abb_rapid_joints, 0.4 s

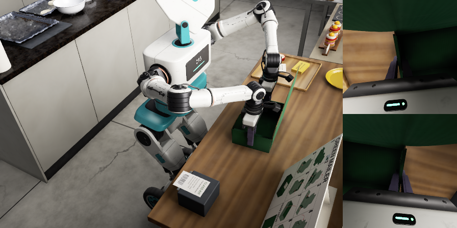R joints 114 32 -114 95 -71 78 -130, 484 -153 857, 2 0 -100, 11 -99 0, 9. L joints 119 22 -120 97 -63 71 -110, 455 91 854, 0 0 -100, 11 -99 0, 14. Torso joints 240. Base. Camera 833 -1143 1869, -47 61 -63, 83 55 -8
T_ROB_R: MoveAbsJ [114.4,31.7,-114.3,94.8,-70.7,77.9,-129.7], vmax, fine, tool0;
T_ROB_R: g_MoveTo 8.5;
T_ROB_L: MoveAbsJ [119.5,21.6,-119.6,96.8,-63.5,71.1,-110.1], vmax, fine, tool0;
T_ROB_L: g_MoveTo 14.0;
Set_torso [240.4];
Set_base [0.0,0.0,0.0];

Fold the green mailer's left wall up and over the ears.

T_ROB_R: MoveAbsJ [113.9,31.4,-114.3,93.9,-70.1,78.1,-130.3], vmax, fine, tool0;
T_ROB_R: g_MoveTo 4.2;
T_ROB_L: MoveAbsJ [123.9,21.0,-122.8,103.2,-70.0,65.0,-103.0], vmax, fine, tool0;
T_ROB_L: g_MoveTo 13.8;
Set_torso [239.4];
